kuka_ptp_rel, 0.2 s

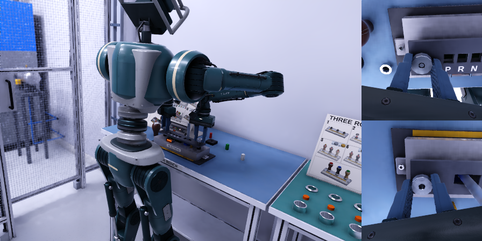R joints 89 37 -115 132 -108 71 -98, 286 -119 95, -1 1 -100, -27 96 1, 28. L joints 84 35 -111 131 -111 75 85, 282 105 89, 0 0 -100, -25 -97 0, 28. Torso joints 491. Base. Camera -655 -759 540, 74 60 -30, 65 -76 8

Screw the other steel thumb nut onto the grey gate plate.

R: PTP_REL {A1 -0.62, A2 -0.12, A3 -0.40, A4 -0.42, A5 -0.82, A6 -0.33, A7 0.01}
R: GRIP(0.4)
L: GRIP(0.1)
